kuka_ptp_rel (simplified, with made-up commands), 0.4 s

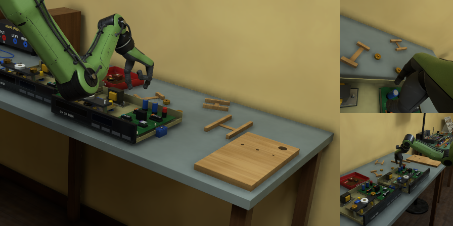R joints 13 28 103 -93 49, 508 -386 93, -3 0 -100, 64 -77 -1, 22, tips 16 21 124, 16 72 125, 6 44 73, -10 40 65. Torso joints 749. Base. Camera -1126 -934 682, 90 24 -37, 29 -95 8

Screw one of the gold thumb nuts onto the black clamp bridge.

PTP_REL {A1 9.98, A2 2.77, A3 -19.09, A4 7.12, A5 2.71}
GRIP(10.2)
SET_thumb({thumb_x 0.4, thumb_y 4.4, thumb_z -1.2})
SET_index({index_x 0.4, index_y -4.8, index_z -1.1})
SET_middle({middle_x -0.2, middle_y -0.1, middle_z 0.3})
SET_ring({ring_x 0.0, ring_y 0.0, ring_z -1.3})
